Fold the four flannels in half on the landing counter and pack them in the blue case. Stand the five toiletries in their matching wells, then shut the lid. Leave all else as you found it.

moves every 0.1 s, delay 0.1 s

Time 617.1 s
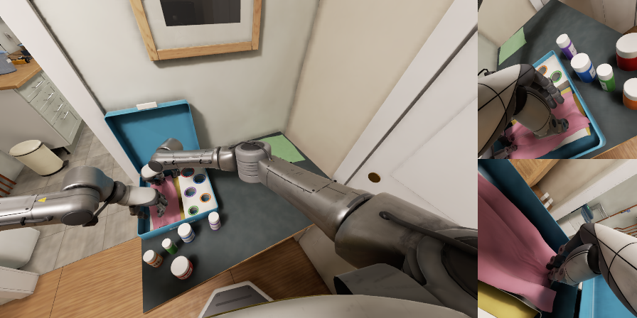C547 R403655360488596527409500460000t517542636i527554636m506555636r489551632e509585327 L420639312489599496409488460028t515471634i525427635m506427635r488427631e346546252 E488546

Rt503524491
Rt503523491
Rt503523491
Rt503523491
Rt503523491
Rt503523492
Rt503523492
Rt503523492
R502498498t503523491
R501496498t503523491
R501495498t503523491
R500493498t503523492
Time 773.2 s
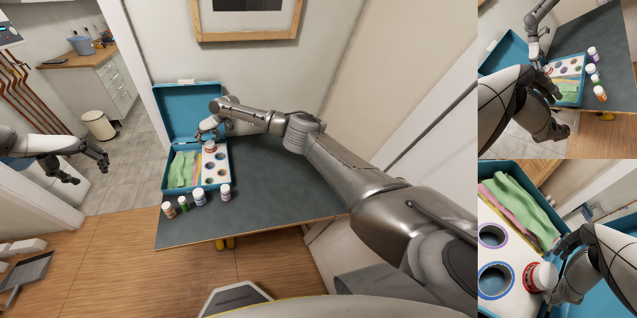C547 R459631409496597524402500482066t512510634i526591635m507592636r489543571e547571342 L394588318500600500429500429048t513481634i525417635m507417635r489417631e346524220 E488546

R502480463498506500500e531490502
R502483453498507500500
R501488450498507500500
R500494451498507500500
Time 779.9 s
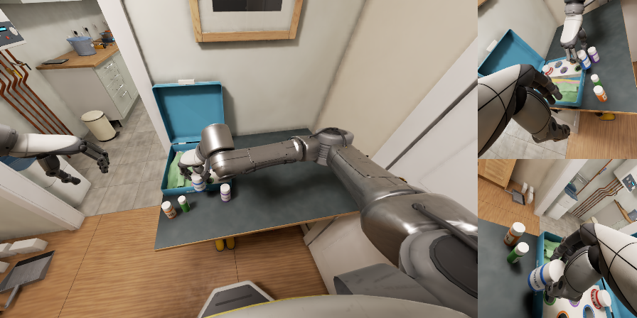C547 R458619341503599510404500529036t514522634i526572636m506575635r489546560e568581339 L393588318500600500429500429048t513481634i525417635m507417635r489417631e346524220 E488546

R508499525500495501500t501522495
R509499528500495501500t501522495
R510499531500495500500t501522495
R510499533500495500500t501522495
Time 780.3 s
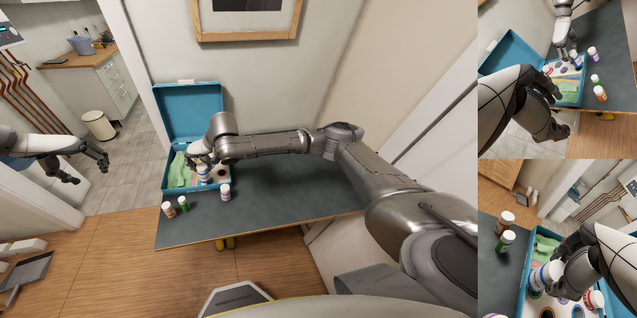C547 R461619352502600510402500521036t514522634i526572636m507575635r489546560e573577339 L393588318500600500429500429048t513481634i525417635m507417635r489417631e346524220 E488546

R510499534500495500500t501522495e504484503
R510498535500495500500t501522495
R511498536501495500500t500522495
R511499535501495501500t500522495
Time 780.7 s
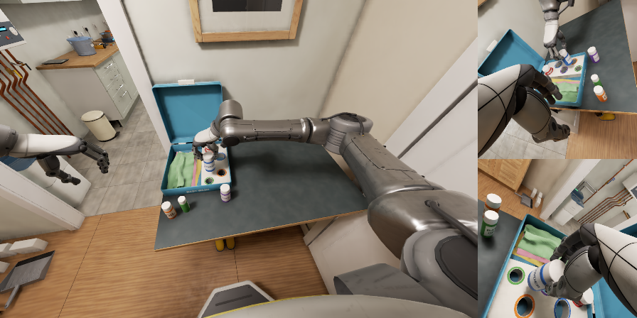C547 R465620368502600509401501513036t514522634i526572636m507575635r489546560e575571340 L393588318500600500429500429048t513481634i525417635m507417635r489417631e346524220 E488546

R510499534500495501500t500522495
R509498533500495500500t500522495
R509498531501495500500t500522495
R509502529501496500500t500522495
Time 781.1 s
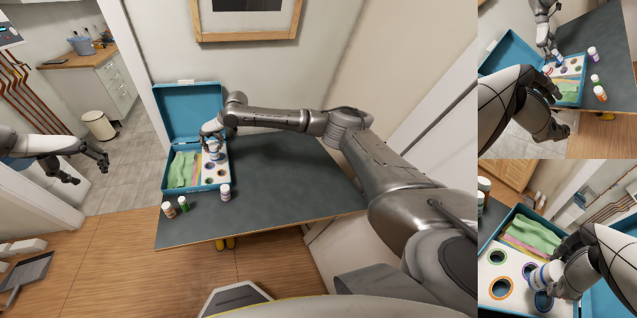C547 R469620383500600509400500505036t514522634i526572636m507575635r489546560e573567341 L393588318500600500429500429048t513481634i525417635m507417635r489417631e346524220 E488546

R509506529501497500500t500522495
R508511524500497500500t500522495
R506516515500498500500t500522495
R503517507501499500500t500522495
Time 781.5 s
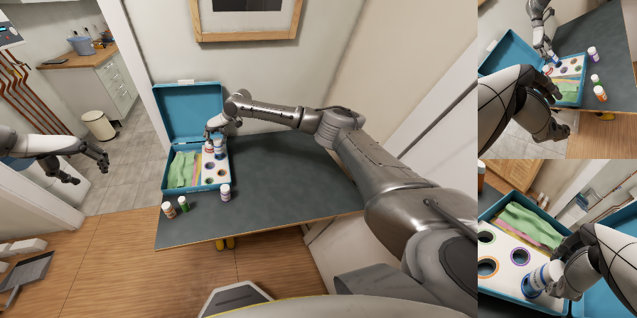C547 R472624395500600509400500500036t514522634i526572636m507575635r489546560e569568342 L393588318500600500429500429048t513481634i525417635m507417635r489417631e346524220 E488546

R502514501t500522495
R502509499t500522495
Rt500522495
Rt500522495
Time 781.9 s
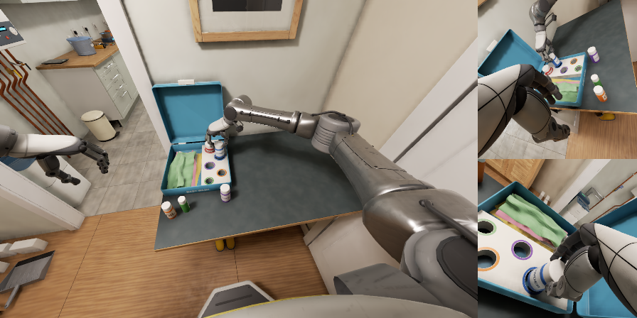C547 R472629396500600510400500500036t514522634i526572636m507575635r489546560e567571341 L393588318500600500429500429048t513481634i525417635m507417635r489417631e346524220 E488546

Rt499522495
R501499499t499522495
R501500499t499522495
R500501498t499522495
R500502498t499522495
R500503499t499522495
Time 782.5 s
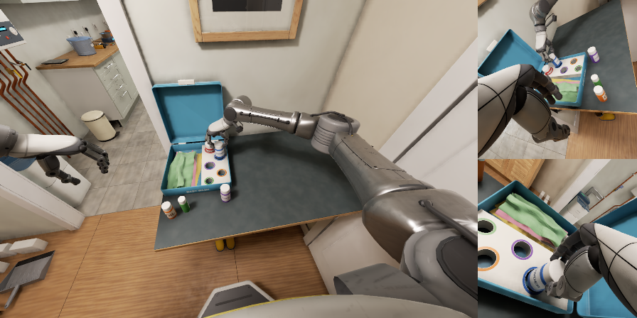C547 R472630396500600510400500500036t514522634i526572636m507575635r489546560e567572341 L393588318500600500429500429048t513481634i525417635m507417635r489417631e346524220 E488546

R501504499t499522495
R501505499t499522495
R501505499t499522495
R501505499t499522495
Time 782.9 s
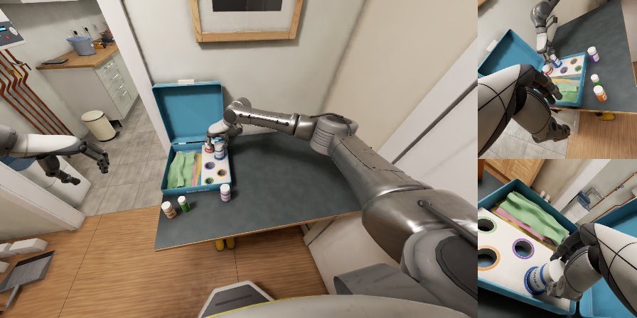C547 R472632396500600510400500500036t514522634i526572636m507575635r489546560e567573341 L393588318500600500429500429048t513481634i525417635m507417635r489417631e346524220 E488546

R502504499t499522495
R502504499t499522495
R502504499t499522495
R501504498t498522495
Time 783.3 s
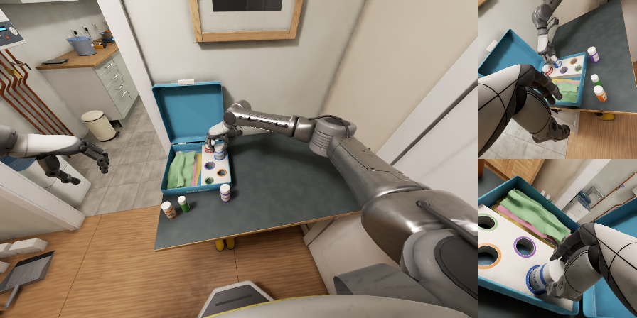C547 R472635396500600510400500500036t514522634i526572636m507575635r489546560e566574341 L393588318500600500429500429048t513481634i525417635m507417635r489417631e346524220 E488546

R501504498t498522495
R501504499t498522495
R501504499t498522495
R501504499t498522495e496499501
